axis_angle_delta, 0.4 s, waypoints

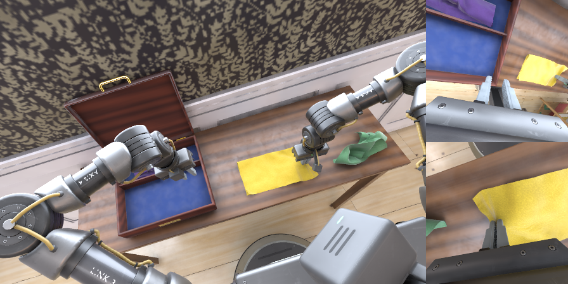R 434 -179 17, 1 1 -100, 6 100 1, 3. L 448 248 191, 0 -22 -98, 3 -98 22, 24. Base. Camera 128 145 883, 51 -1 -86, -26 -95 -15

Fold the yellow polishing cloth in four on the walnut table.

right position: 0.1 0.3 3.1; rotation: 0.91 0.22 -0.35 0.1; gripper: 0.6
left position: 0.0 0.0 0.0
